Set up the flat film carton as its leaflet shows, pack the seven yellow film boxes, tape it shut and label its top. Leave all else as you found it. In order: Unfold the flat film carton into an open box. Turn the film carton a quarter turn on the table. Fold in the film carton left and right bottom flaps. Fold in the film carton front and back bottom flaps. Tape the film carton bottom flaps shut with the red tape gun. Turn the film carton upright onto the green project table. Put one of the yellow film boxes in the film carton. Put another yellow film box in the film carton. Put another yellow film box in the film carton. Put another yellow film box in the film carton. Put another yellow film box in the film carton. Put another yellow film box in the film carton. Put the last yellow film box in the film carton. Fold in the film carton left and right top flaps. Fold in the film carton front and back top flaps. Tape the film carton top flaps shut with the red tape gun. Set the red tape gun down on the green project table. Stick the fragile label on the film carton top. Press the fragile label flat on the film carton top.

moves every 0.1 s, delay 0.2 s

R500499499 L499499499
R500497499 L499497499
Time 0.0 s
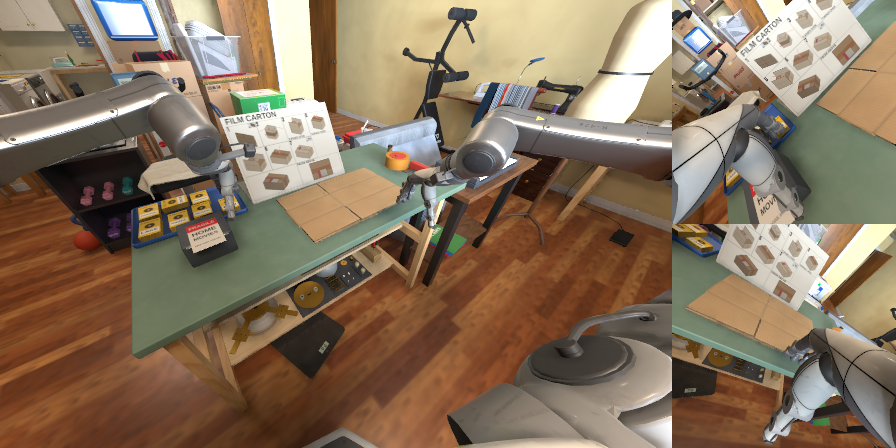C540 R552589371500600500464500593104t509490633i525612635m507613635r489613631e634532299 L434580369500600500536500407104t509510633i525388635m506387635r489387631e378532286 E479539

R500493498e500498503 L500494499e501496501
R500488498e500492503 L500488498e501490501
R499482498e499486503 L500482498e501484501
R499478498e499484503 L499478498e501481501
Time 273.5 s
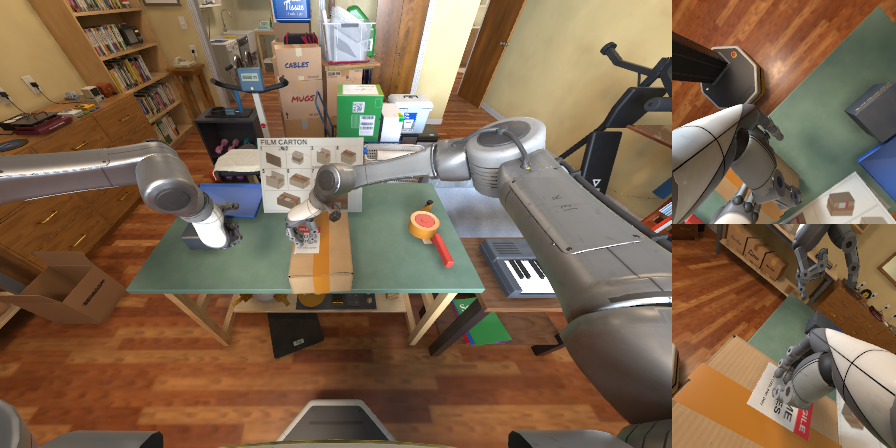C546 R476634360507600500400507499011t516537634i525564635m506564635r489564631e570549333 L431609355515557581502418557053t511497633i516401635m507453580r489457571e358538286 E500546

R502505499
R502499499i500502501
R504491499
R512481499i500502501
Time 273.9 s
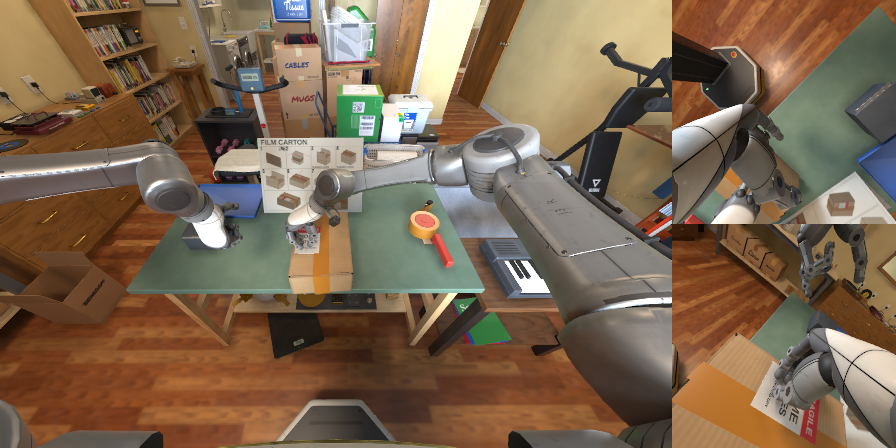C546 R475636360506600500400506499009t516537634i525562635m506563635r489564631e570551334 L431609355515557581502418557053t511497633i516401635m507453580r489457571e358538287 E500546

R522473499t500499500i500502500m500502500r500502500
R536471498t499495500i500505500m500505500r500505500
R546472498t499492500i500508500m500508500r500509500
R551473499t498490500i500510500m500510500r500510500
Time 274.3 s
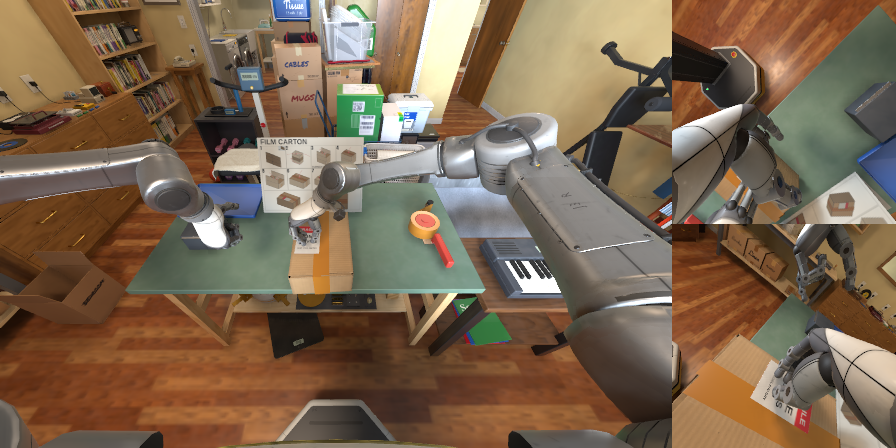C546 R482628360507600500400507499012t516536634i525565636m506565635r489565631e579543331 L431609355515557581502418557053t511497633i516401635m507453580r489457571e359538286 E500546

R551473499t498489500i500511500m500511500r500511500
R551473499t498489500i500511500m500511500r500511500
R550474499t498489500i500511500m500511500r500511500
R544477499t498489500i500511500m500511500r500511500
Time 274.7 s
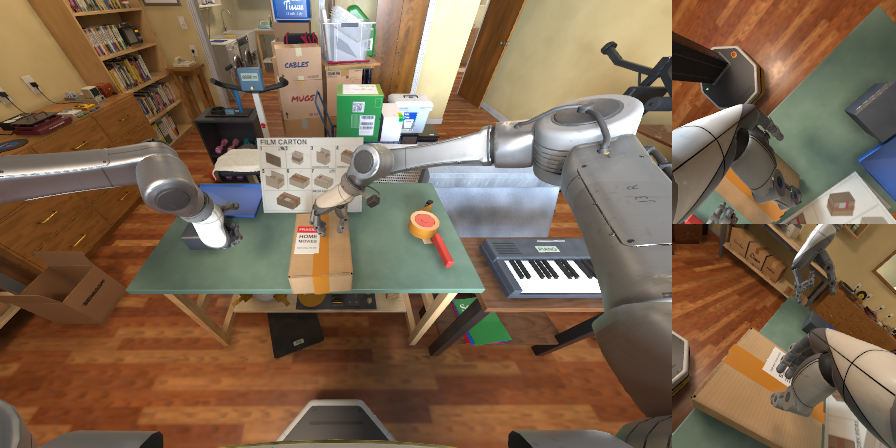C546 R501617359506600501400507499037t514524634i525577636m506577635r489578631e597536324 L430609355515557581502418557053t511497633i516401635m507453580r489457571e358538286 E500546

R535482499t498489500i500511500m500511500r500511500
R520490499t498489499i500511500m500511500r500511500
R507496499t499491499i500509500m500509500r500509500
Rr500505500
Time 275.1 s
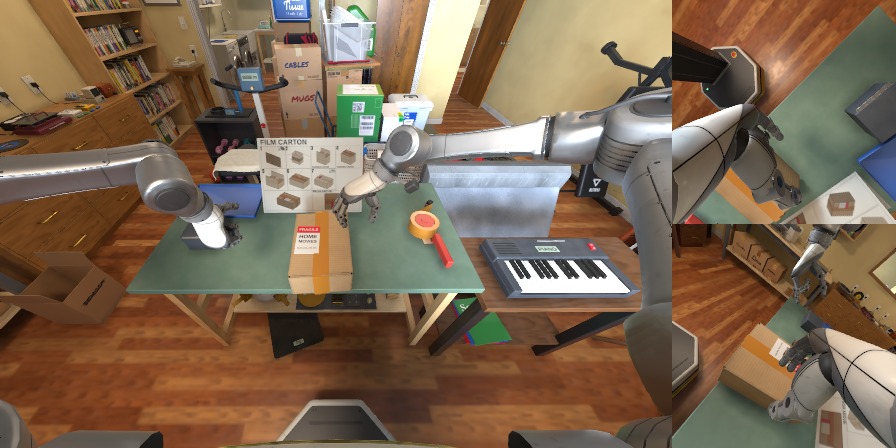C546 R517609359507600501400507499065t512511635i525592636m506592635r489592631e608533318 L430609355515557581502418557053t511497633i516401635m507453580r489457571e358538286 E500546

R500499499
hold
hold
hold
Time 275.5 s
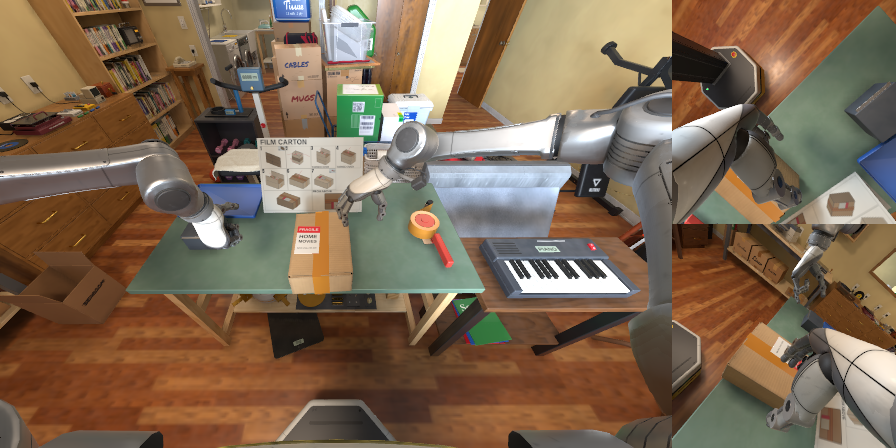C546 R518609359507600500400507499079t511504634i525599636m506599635r489599631e608533318 L430609355515557581502418557053t511497633i516401635m507453580r489457571e358538286 E500546

hold
hold
hold
hold
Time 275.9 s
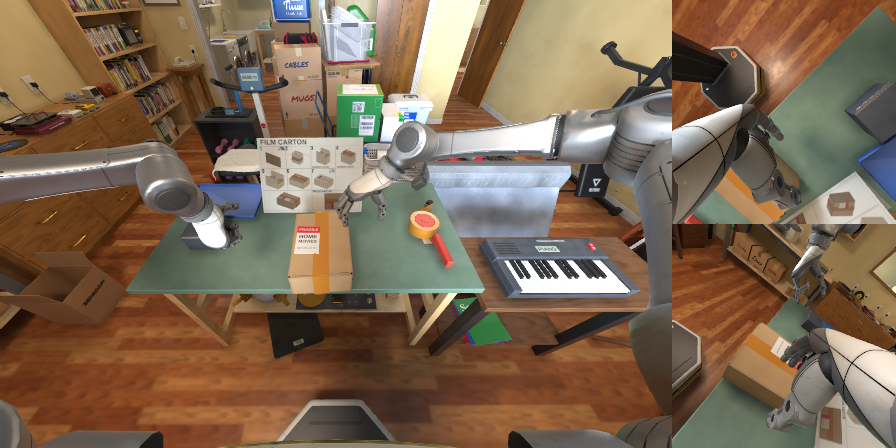C546 R518609359507600500400507499079t511504634i525599636m506599635r489599631e608533318 L430609355515557581502418557053t511497633i516401635m507453580r489457571e358538286 E500546

hold
hold
hold
hold
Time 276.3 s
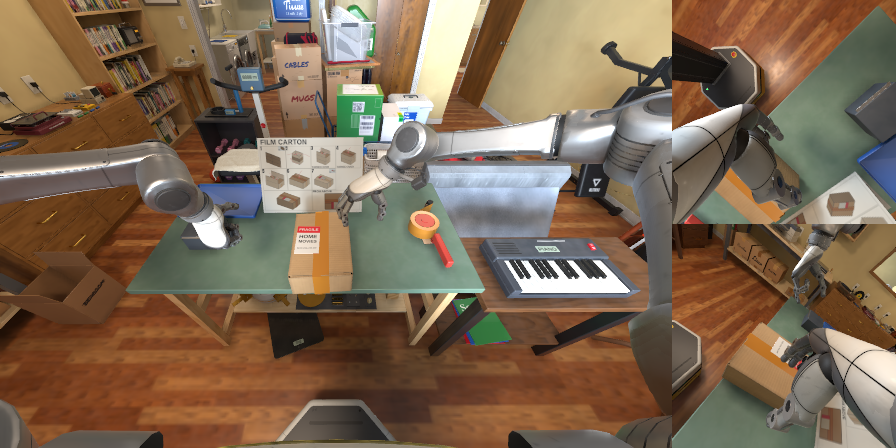C546 R518609359507600500400507499079t511504634i525599636m506599635r489599631e608533318 L430609355515557581502418557053t511497633i516401635m507453580r489457571e358538286 E500546

done
